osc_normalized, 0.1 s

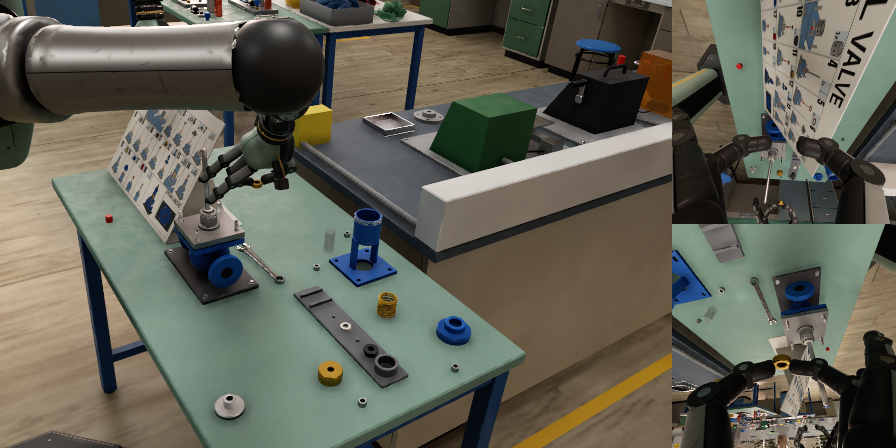R 481 -118 251, 3 49 -87, -99 12 3, 13, tips 0 -18 129, 23 91 138, 0 13 130, -23 91 138. L 463 301 303, 0 -25 -97, 100 0 0, 24, tips 0 22 129, 23 -102 130, 0 -20 131, -23 -102 130. Base. Camera -8 -1040 778, 51 70 -50, 83 -56 7

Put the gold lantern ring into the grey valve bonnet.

[-0.046, 0.114, 0.085, -0.005, -0.007, 0.029, 1.00, 0.000, 0.000, 0.000, 0.000, 0.000, 0.000, 0.000, 0.000, 0.000, 0.000, 0.000, 0.000, 0.000, 0.000, 0.000, 0.000, 0.000, 0.000, 0.61, 0.000, 0.000, 0.000, 0.000, 0.000, 0.000, 0.000, 0.000, 0.000, 0.000, 0.000, 0.000, 0.000, 0.000, 0.000]
